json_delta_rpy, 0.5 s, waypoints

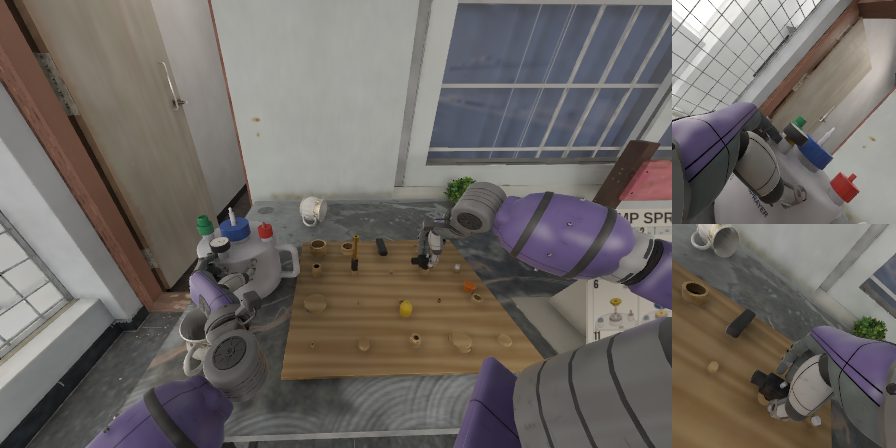R 319 -577 65, 0 -1 -100, 67 -74 0, 35, tips 15 21 125, 23 72 125, 6 70 125, -10 40 66. L 593 -202 132, 60 -79 -12, -79 -57 -21, 41, tips 18 -8 124, 15 -86 125, 6 -44 74, -10 -40 66. Base. Head -48 31. Camera 182 -67 442, 58 -64 -51, -74 -67 0

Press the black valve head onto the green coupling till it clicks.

{"right": {"position": {"x": 0.5, "y": 0.2, "z": -7.3}, "rotation": {"roll": 0.0, "pitch": -0.1, "yaw": -0.2}, "grip": 0.20, "thumb": {"thumb_x": 0.1, "thumb_y": 7.9, "thumb_z": -0.5}, "index": {"index_x": 0.0, "index_y": -7.8, "index_z": 0.0}, "middle": {"middle_x": 0.0, "middle_y": -9.7, "middle_z": 0.1}, "ring": {"ring_x": 0.0, "ring_y": 0.5, "ring_z": 0.1}}, "left": {"position": {"x": 0.9, "y": 0.7, "z": -2.9}, "rotation": {"roll": -0.1, "pitch": 0.6, "yaw": 0.1}, "grip": 0.41, "thumb": {"thumb_x": 0.4, "thumb_y": 0.0, "thumb_z": 0.0}, "index": {"index_x": -2.3, "index_y": 1.2, "index_z": -0.5}, "middle": {"middle_x": 0.0, "middle_y": 0.0, "middle_z": 0.1}, "ring": {"ring_x": 0.0, "ring_y": 0.0, "ring_z": 0.1}}, "base": {"forward": 0.0, "left": -0.1, "turn_left": 0.0}, "head": {"pan": 0.1, "tilt": 0.0}}
